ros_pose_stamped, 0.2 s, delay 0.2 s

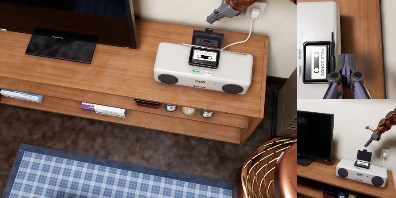R 736 12 261, 37 38 -85, 71 -70 0, 0. Camera 186 600 1329, 35 -18 -92, -56 -83 -5
pose: {position: {x: 0.7364, y: 0.0119, z: 0.2606}, orientation: {x: -0.887, y: -0.372, z: -0.253, w: 0.107}}
gripper: {position: 0.0000}

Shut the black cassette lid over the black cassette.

pose: {position: {x: 0.7181, y: 0.0256, z: 0.2326}, orientation: {x: -0.888, y: -0.367, z: -0.254, w: 0.110}}
gripper: {position: 0.0004}
